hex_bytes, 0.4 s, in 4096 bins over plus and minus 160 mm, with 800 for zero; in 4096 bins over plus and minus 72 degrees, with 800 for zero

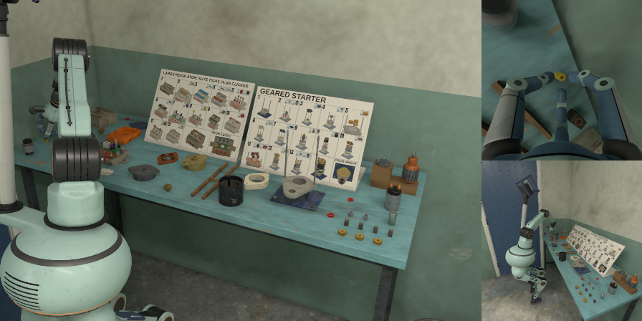R -761 744 1744, -47 87 15, -14 -24 96, 27, tips 0 -22 147, 19 11 146, -18 11 147. Base. Camera 783, 1 44 90, 100 -1 0

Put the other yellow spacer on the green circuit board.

83A814893800800800CE8800800800800800800800800800800800800
